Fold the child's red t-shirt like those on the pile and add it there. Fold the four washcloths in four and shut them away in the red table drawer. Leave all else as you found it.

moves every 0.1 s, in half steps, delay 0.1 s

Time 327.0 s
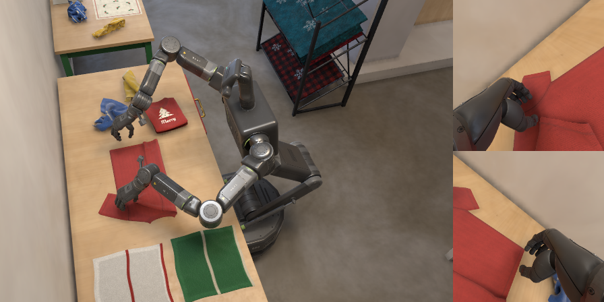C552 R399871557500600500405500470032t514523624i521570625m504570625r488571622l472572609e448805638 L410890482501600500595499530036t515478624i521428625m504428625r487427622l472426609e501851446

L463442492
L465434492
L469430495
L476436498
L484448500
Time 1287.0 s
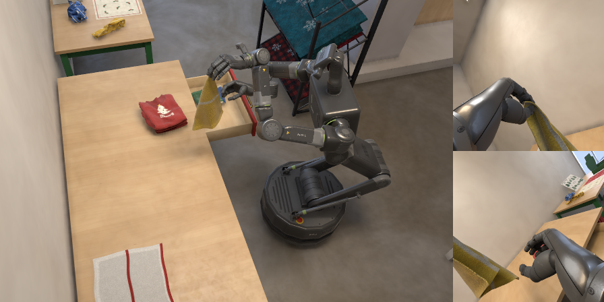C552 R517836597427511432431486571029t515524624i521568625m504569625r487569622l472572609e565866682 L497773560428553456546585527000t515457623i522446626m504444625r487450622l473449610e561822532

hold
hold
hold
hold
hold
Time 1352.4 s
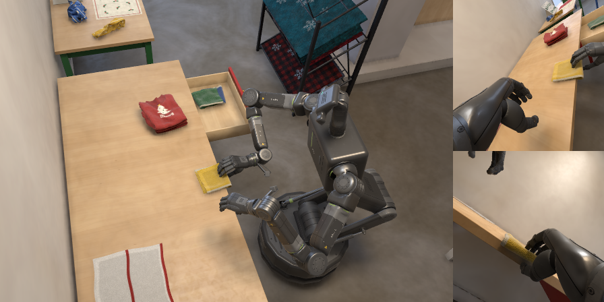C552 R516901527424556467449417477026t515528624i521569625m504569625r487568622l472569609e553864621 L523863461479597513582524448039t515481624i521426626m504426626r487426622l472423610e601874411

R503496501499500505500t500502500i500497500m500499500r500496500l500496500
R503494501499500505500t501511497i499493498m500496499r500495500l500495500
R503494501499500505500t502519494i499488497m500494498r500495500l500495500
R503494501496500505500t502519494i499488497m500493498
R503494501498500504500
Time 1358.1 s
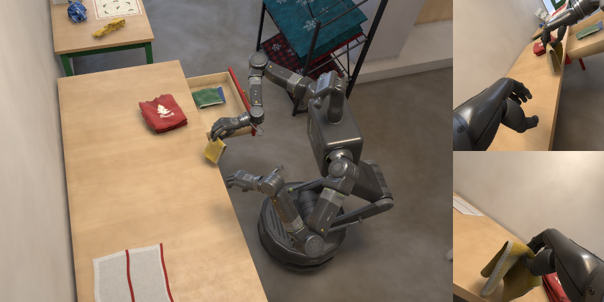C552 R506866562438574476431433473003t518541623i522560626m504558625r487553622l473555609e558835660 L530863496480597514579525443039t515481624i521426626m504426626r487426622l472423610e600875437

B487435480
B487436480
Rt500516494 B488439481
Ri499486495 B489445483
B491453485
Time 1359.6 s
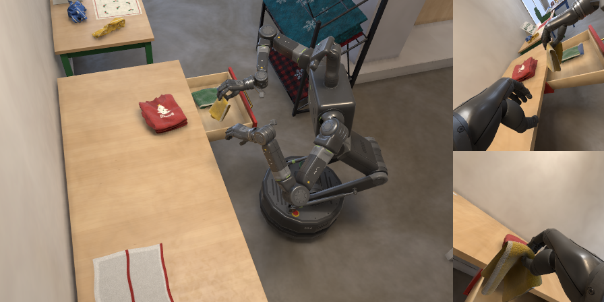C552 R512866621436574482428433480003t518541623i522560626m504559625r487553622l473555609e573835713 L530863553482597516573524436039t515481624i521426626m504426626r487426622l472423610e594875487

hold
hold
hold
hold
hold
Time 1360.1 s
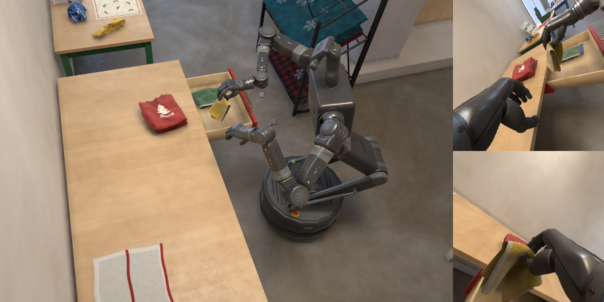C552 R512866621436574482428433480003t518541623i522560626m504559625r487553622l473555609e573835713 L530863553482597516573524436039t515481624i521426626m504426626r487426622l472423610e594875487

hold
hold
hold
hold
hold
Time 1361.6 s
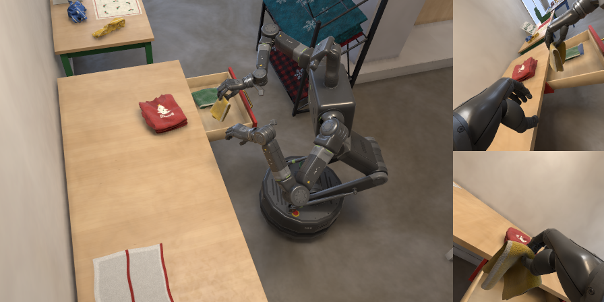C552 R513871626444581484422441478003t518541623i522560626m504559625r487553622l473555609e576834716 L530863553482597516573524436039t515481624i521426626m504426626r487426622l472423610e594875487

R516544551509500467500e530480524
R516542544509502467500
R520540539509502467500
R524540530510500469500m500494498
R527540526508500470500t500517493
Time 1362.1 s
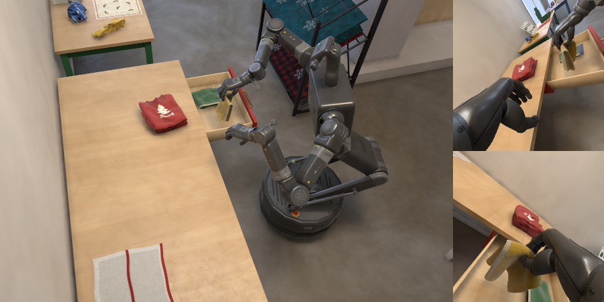C552 R518882638468594491409467475003t518540623i522559626m504558625r487553621l473555609e583830721 L530863553482597516573524436039t515481624i521426626m504426626r487426622l472423610e594875487

R531540521508500474500
R537542520506500478500l500499500
R541540518505500481500
R541540518505500481500
R534536515507500480500e500496500
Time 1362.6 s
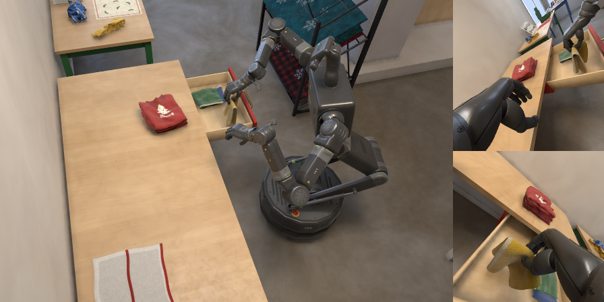C552 R528894644489599497404488474003t518540623i522559626m504558625r487553621l473554609e586831724 L530863553482597516573524436039t515481624i521426626m504426626r487426622l472423610e594875487

R528534512507500480500r501499500
R512526505506500483500t500518492
R499522498505500485500
R484518493504500486500r500499500
R473516490502500487500
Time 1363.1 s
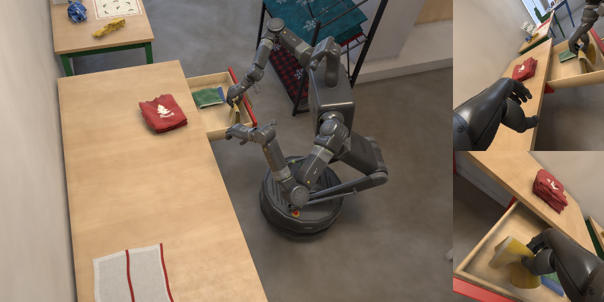C552 R531901645502600501404503474004t518540623i522559626m504558625r488553622l473554609e584830722 L530863553482597516573524436039t515481624i521426626m504426626r487426622l472423610e594875487

R465514488503500489500
R461512485503500489500
R462512487503500489500
R465514488503500489500e465494465
R470516488503500489500
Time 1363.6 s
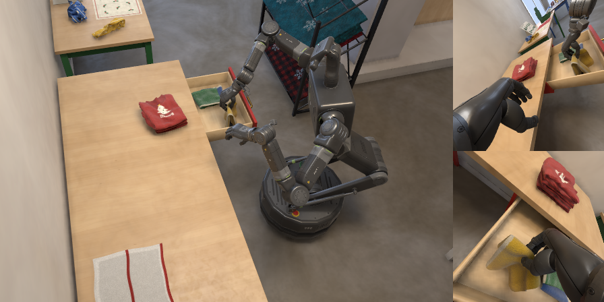C552 R522905642514599503405514474004t518540623i522559626m504558625r488552622l473554609e574830714 L530863553482597516573524436039t515481624i521426626m504426626r487426622l472423610e594875487

R471516489503500489500
R472516491503500489500
R473518490504500491500
R473518490504500491500
R474518492504500491500
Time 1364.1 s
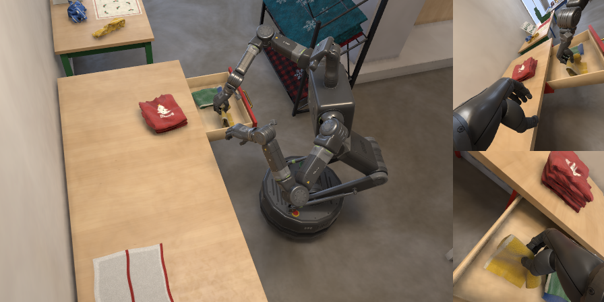C552 R515910639522597506406523474004t518540623i522559626m504558625r488552622l473554609e569830707 L530863553482597516573524436039t515481624i521426626m504426626r487426622l472423610e594875487

R477518493503500489500
R479520492503500489500
R477520493503500489500
R478520494503500489500
R480520493503500489500
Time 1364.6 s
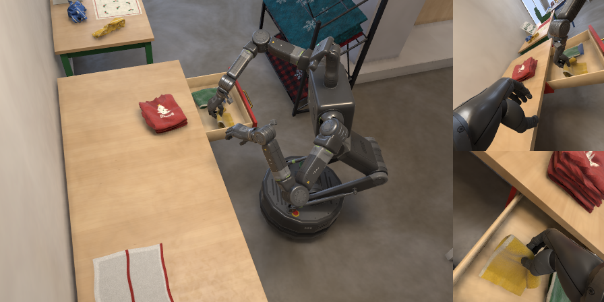C552 R509915637533594509409534475004t518539624i522559626m504558625r488552622l473554609e562834698 L530863553482597516573524436039t515481624i521426626m504426626r487426622l472423610e594875487

R483520494504500491500
R484522493504500491500
R485520495503500489500m500494498e482514462
R488516495502500492500
R492512498501500495500
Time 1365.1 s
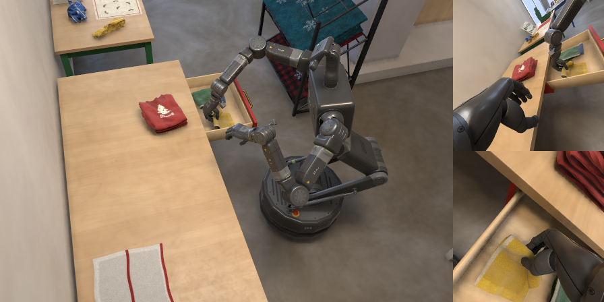C552 R505921636541591511413542476003t518539624i522558625m504557625r488552622l473554609e558838690 L530863553482597516573524436039t515481624i521426626m504426626r487426622l472423610e594875487

R497506499501500497500
hold
hold
hold
R497502499500494500500
R495504499501488497500
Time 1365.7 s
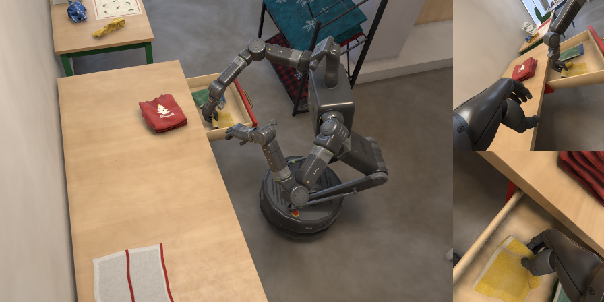C552 R505922636542590512413543476003t518539624i522558625m504557625r488552622l473554609e558839688 L530863553482597516573524436039t515481624i521426626m504426626r487426622l472423610e594875487

R494506497501484497500
R494506497500484500500
R491504496500486500500
R493504495500486500500i498487495
R493506495502484499500
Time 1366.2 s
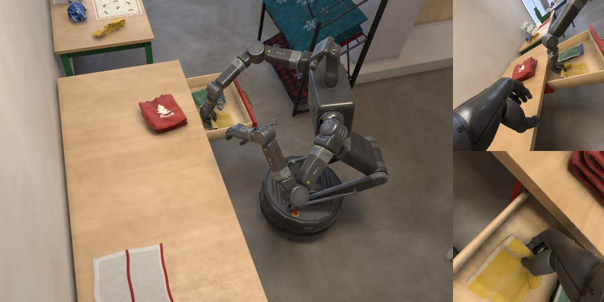C552 R502923635541589517417545466003t518539624i522558625m504557625r488552622l473554609e557841686 L530863553482597516573524436039t515481624i521426626m504426626r487426622l472423610e594875487

R494506497500484500500
R495502499
hold
R503498501500500500500
R503498501
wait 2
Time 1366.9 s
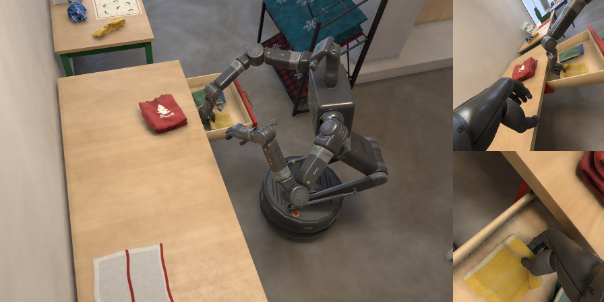C552 R501925634540589521421545459003t518539624i520558625m504557625r488552622l473554609e556843683 L530863553482597516573524436039t515481624i521426626m504426626r487426622l472423610e594875487

R502498499498500504500t500517493i500488496
R502496499495500507500t499508497i501493498m501498499r500503500l500504500
R500496500496502509500t498499500i501499500m500502500r500507500l500506500
R497496499496502509500t497495501i500501500m500503500r500508500l500506500
R497496499494502510500t497492501i500503500m500505500r500507500l500507500
R497496499494502510500t497494501m500503500r500503500l500504500
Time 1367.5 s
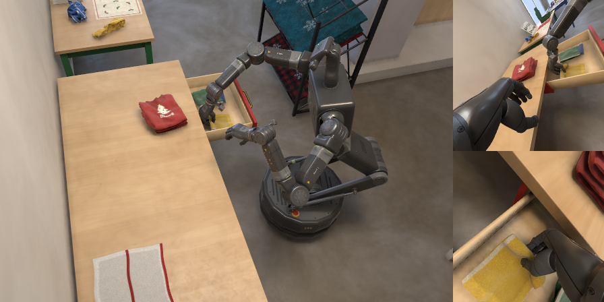C552 R500925634535592518418540459007t517537624i521559626m504559625r488558622l473559609e557843685 L530863553482597516573524436039t515481624i521426626m504426626r487426622l472423610e594875487

R497496499494502510500t498493500i500505500m500505500r500505500l500506500
R497498499494502510500t500499500i500502500m500501500r500502500l500503500
R497498499494502510500t501496500i500505500m500504500r500506500l500506500e502494508
R497498499494500510500t501499500i500501500m500501500r500502500l500502500
R496496500494500510500t500495500i500505500m500505500r500506500l500505500
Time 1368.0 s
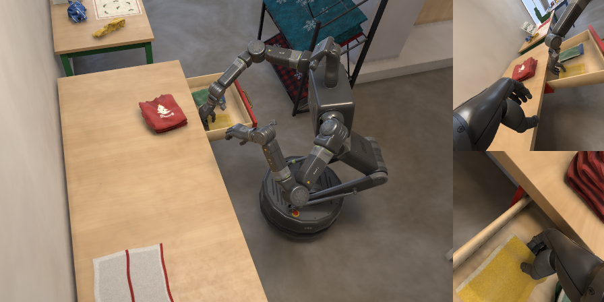C552 R499925633528595513414531458020t515529625i521564626m504564625r488564622l473566609e558842689 L530863553482597516573524436039t515481624i521426626m504426626r487426622l472423610e594875487

R497498499494502510500t500499500i500501500m500501500r500501500l500501500
R497498499496502509500t500494500i500506500m500506500r500506500l500506500
R495498499494502510500t500499500i500501500m500501500r500501500l500501500
R494496501495502515500t500495500i500504500m500505500r500504500l500505500
R493496504492502518500t500499500i500501500m500501500r500501500l500501500
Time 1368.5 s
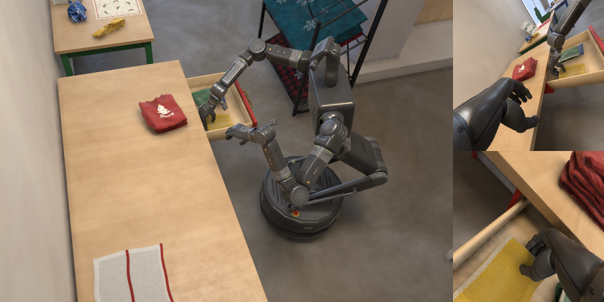C552 R497925632518598508411520458031t515524625i521570626m504569625r488570622l473572609e560842692 L530863553482597516573524436039t515481624i521426626m504426626r487426622l472423610e594875487

R491492505492502521500t500496500i500504500m500504500r500503500l500504500
R491492505489502520500t500499500i500501500m500501500r500501500l500501500
R490490506489502520500t500497500i500503500m500503500r500503500l500503500
R491490508490502522500t500499500i500501500m500501500r500501500l500501500
R492488507492504521500t500497500i500502500m500503500r500503500l500502500
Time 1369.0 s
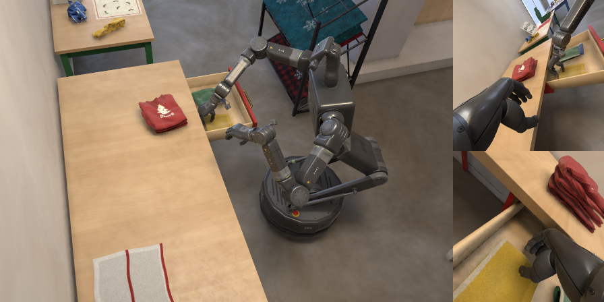C552 R494923633501600501409502459038t515521625i521573626m504573625r487574622l473576609e563843699 L530863553482597516573524436039t515481624i521426626m504426626r487426622l472423610e594875487

R496486505491504519500
R500482504492502514500
R505474504496502509500m500503500
R509466504
R514460504499502503500e509478516
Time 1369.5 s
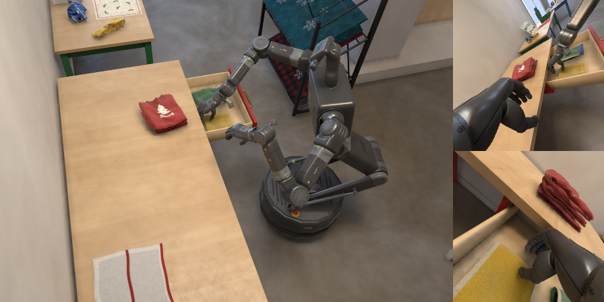C552 R493920635489599495408488461041t514518625i521575626m504574625r487576622l473577609e567845704 L530863553482597516573524436039t515481624i521426626m504426626r487426622l472423610e594875487

R515454505499502503500m500504500e510474517
R516448504499502505500e511474519
R515448503e513478518
R517450502499502503500m500499500e511480515
R516442500498504501500e510476513
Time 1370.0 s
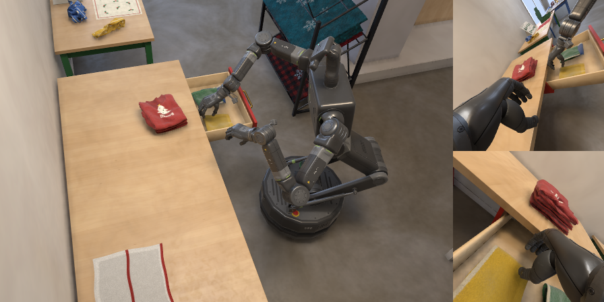C552 R496911635486599495408485463043t515518625i521575626m504577625r487576622l473577609e570841708 L530863553482597516573524436039t515481624i521426626m504426626r487426622l472423610e594875487

R520440495500504500500m500498500e507474512
R519432493499504503500e509470511
R520428491499504503500e507468508
R521422488499504503500e506464506
R522426487e504466502
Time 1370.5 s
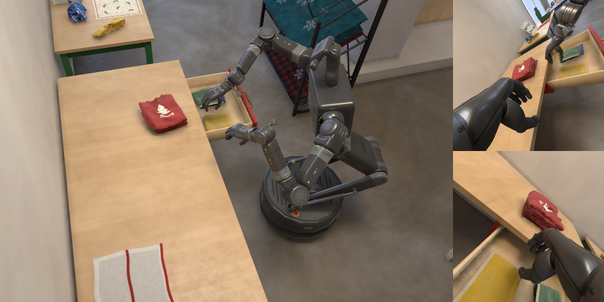C552 R501894634484599494407483466042t515518625i521575626m504575625r487576622l473577609e572832711 L530863553482597516573524436039t515481624i521426626m504426626r487426622l472423610e594875487

R514448492500502500500
hold
hold
hold
hold
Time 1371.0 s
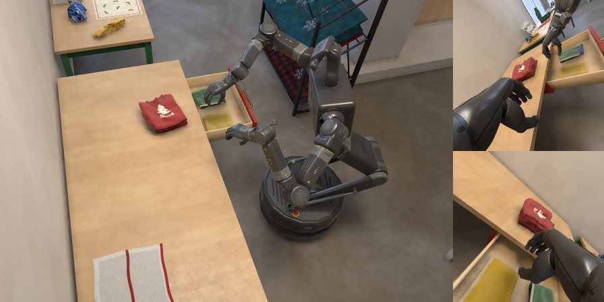C552 R503886633484599494407483468042t515518625i521575626m504575625r487576622l473577609e573829711 L530863553482597516573524436039t515481624i521426626m504426626r487426622l472423610e594875487

R500492512 L502498515498502501500
R496486525 L500498532497506499500i500499500m500499500r500499500
R490478543499498503500 L500500556497510499500
R486476552 L498502568497510499500t500501500
R484474560499498503500 L498506575496512500500
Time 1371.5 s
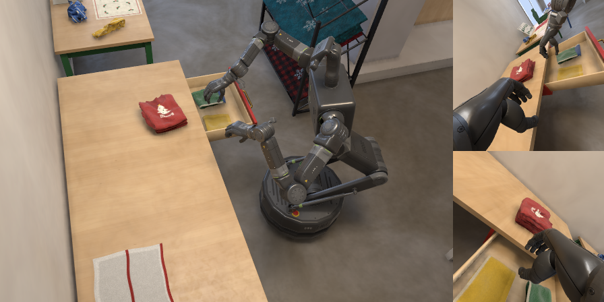C552 R501883638483598494407482467042t515518625i521575626m504575625r487576622l473577609e577829715 L529864560483597516570523433040t515481624i521425626m504425626r487425622l472423610e588875492

R486474559 L496508576495512499500
R485474557498498501500e528488523 L497510574495514499500
R486476555498496501500e525488520 L497512574495512499500t500501500i500499500m500499500r500499500l500499500
R487478554 L497514571496512500500
R489478553501498502500 L497514571496512500500
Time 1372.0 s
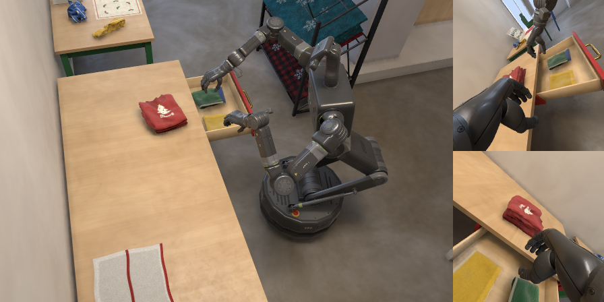C552 R497878652482598493408481465042t515518625i521575626m504575625r487576622l473577609e584827721 L528867578486598512563519425042t515482624i521425626m504425626r487424622l472422610e577875504

R489482553501498502500 L498516568496514500500
R488482551499498503500 L498518568495514499500t500501500
R489484548499498503500 L497518567497512499500
R488486547 L497518567497512499500
R490488545500496500500 L499520566496512500500
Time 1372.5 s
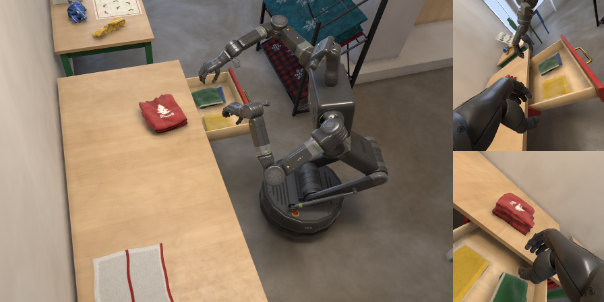C552 R494874665481598492409479464042t515518625i521575626m504575625r487576622l473577609e589827725 L527871596488599510555515418043t515483624i521424626m504424626r487424622l472422610e571876517

R490490545500496500500 L499522566496512500500
R489490548500494500500 L499526570496512500500
R490492550501494502500e511502507 L497528571493510500500
R489490553501494502500e507500505 L497532574493510500500
R489492553500496500500 L497536574494510501500
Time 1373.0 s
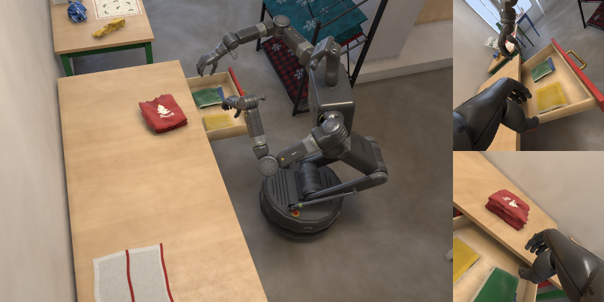C552 R491872677481598492411479460042t515518625i521575626m504575625r487576622l473577609e592828727 L526878613489599506546510412043t515483624i521424626m504424626r487424622l472422610e566876530

R489490548500494500500 L497538571496510500500
R491494544500494500500 L498542568496510500500
R492494542500494500500 L498544564496510500500
R493494536500496500500 L498544557494510501500
R494494529500494500500 L500546548494512501500
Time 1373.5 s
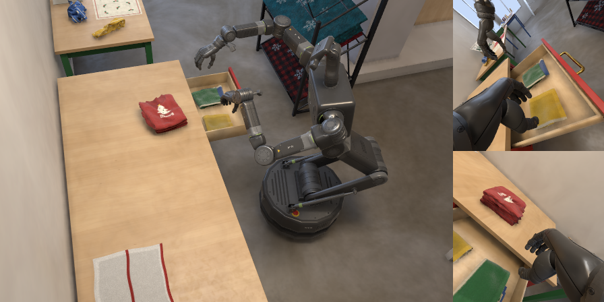C552 R488871688482598490413479456042t515518625i521575626m504575625r487576622l473577609e592829727 L525888629490599502539506408043t515483624i521424626m504424626r487424622l472422610e565876541

R496494521501494502500 L500544539496510500500
R500494512 L502546527496508500500
R502496503500498500500 L501544518497506502500
L502546511498506501500
R502498499 L502548508
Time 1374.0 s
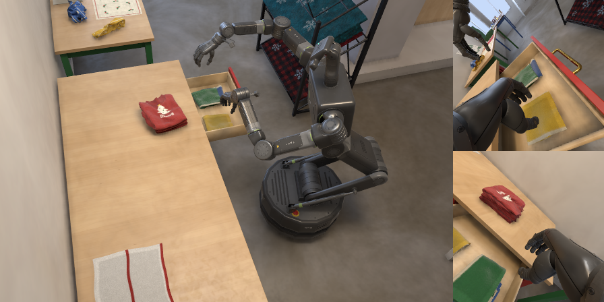C552 R487871693481598490414479453042t515518625i521575626m504575625r487576622l473577609e592831727 L525899638490599498532501405043t515483624i521424626m504424626r487424622l472422610e566878549

L501552506498502501500
L503550505499502503500
L503550505499504503500
L504550502
L501544502498502501500
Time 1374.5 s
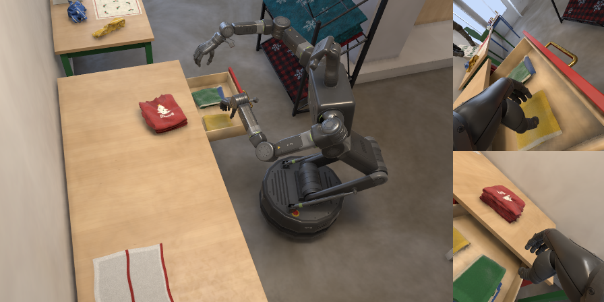C552 R487871694482598489414479453042t515518625i521575626m504575625r487576622l473577609e592831727 L525912640489599497529501404043t515483624i521424626m504424626r487424622l472422610e569883550

L502532499
L502516499
hold
hold
hold
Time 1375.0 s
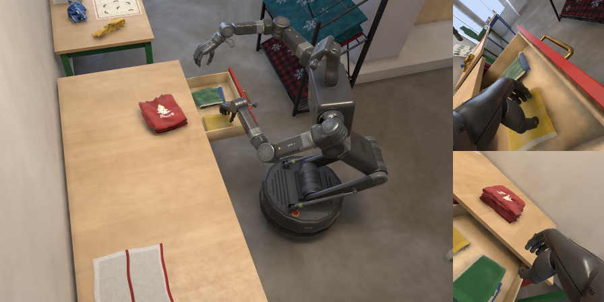C552 R487871694482598489414479453042t515518625i521575626m504575625r487576622l473577609e592831727 L525919640488599496528500404043t515483624i521424626m504424626r487424622l472422610e571885550

hold
hold
R502496496
L501496497
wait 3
L502504499
L501510497500502500500
L501516497
L501516497503502501500
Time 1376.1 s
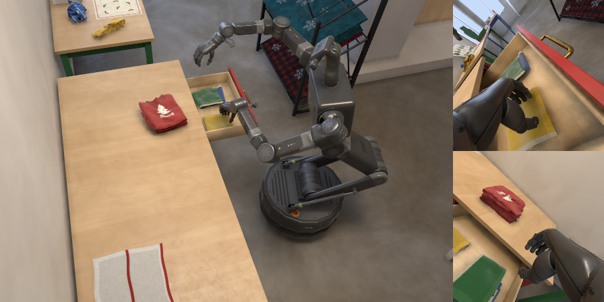C552 R487871693482598489414479453042t515518625i521575626m504575625r487576622l473577609e591831727 L525920640488599497528500404043t515483624i521424626m504424626r487424622l472422610e571885550

L501516497503502501500
L501514497
L501514497500502500500
L501514497
L499514498501502502500
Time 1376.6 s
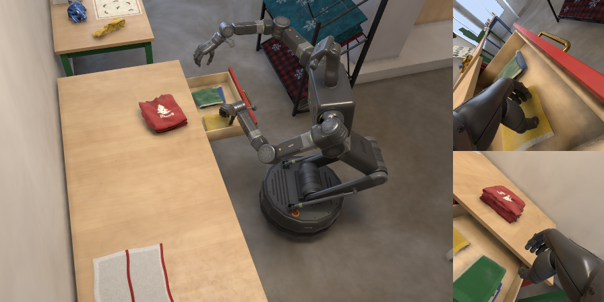C552 R487871693482598489414479453042t515518625i521575626m504575625r487576622l473577609e591831727 L525925640488599498526501403043t515483624i521424626m504424626r487424622l472422610e572887550

L499514498501502502500
hold
hold
L502498499
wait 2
Lt500496500i500502500m500502500r500505500l500504500
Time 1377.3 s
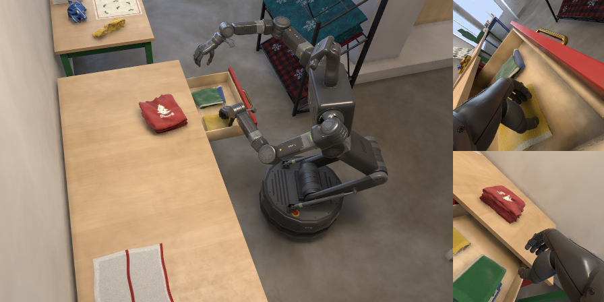C552 R487871693482598489414479453042t515518625i521575626m504575625r487576622l473577609e591831727 L524928640488599498525501403043t515483624i521424626m504424626r487424622l472422610e573888550

Lt501489498i500506499m500503499r500506500l500506500
Lt501483497i499509499m500505499
Lm500505499r500504500l500505500
Lt501491498i500506499m500505499r500504500l500504500
Lt500499501m500504500r500505500l500505499
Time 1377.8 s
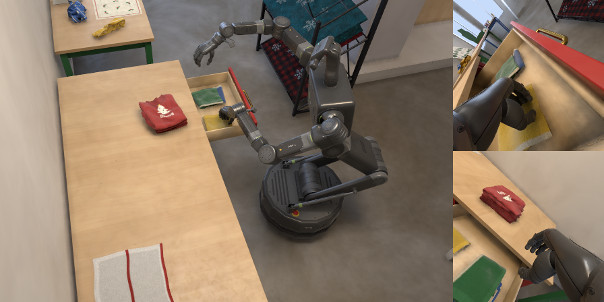C552 R487871693482598489414479453042t515518625i521575626m504575625r487576622l473577609e591831727 L524928640488599498525501403019t516466622i521434624m504430625r487432622l472430610e573888550

Li500501500r500503500l500503500
Lt499506502i500498501m500500501r500499500l500499500
Lt499508502i500496502r500497500l500496500
Li500497501
Lt500503501i500501500m500501500r500500499l501500500
